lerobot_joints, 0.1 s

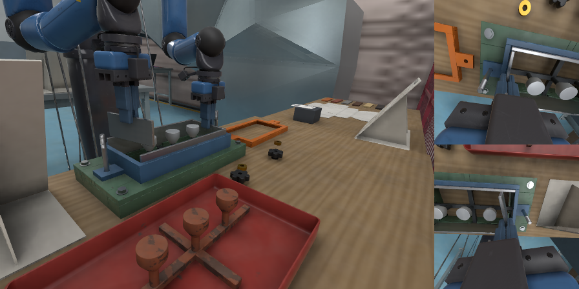R joints -5 -13 121 0 -108 -3, 349 -191 158, 1 0 -100, 15 -99 0, 6. L joints -29 -5 102 0 -97 24, 365 60 95, 0 0 -100, -8 -100 0, 6. Torso joints 816. Base. Camera 754 -464 279, -52 78 -36, 82 57 5
{"right_j1.pos": -5.5, "right_j2.pos": -12.8, "right_j3.pos": 120.8, "right_j4.pos": -0.2, "right_j5.pos": -107.8, "right_j6.pos": -3.4, "right_grip.pos": 6, "left_j1.pos": -28.7, "left_j2.pos": -4.9, "left_j3.pos": 102.1, "left_j4.pos": -0.2, "left_j5.pos": -97.4, "left_j6.pos": 23.9, "left_grip.pos": 6, "t1.pos": 815.6, "forward.pos": 0.0, "left.pos": 0.0, "turn_left.pos": 0.0}

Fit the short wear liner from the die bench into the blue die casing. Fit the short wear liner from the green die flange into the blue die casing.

{"right_j1.pos": -6.3, "right_j2.pos": -13.4, "right_j3.pos": 121.3, "right_j4.pos": -0.2, "right_j5.pos": -107.8, "right_j6.pos": -2.8, "right_grip.pos": 0, "left_j1.pos": -28.6, "left_j2.pos": -4.8, "left_j3.pos": 102.0, "left_j4.pos": -0.2, "left_j5.pos": -97.4, "left_j6.pos": 23.9, "left_grip.pos": 0, "t1.pos": 815.6, "forward.pos": 0.1, "left.pos": 0.0, "turn_left.pos": 0.0}
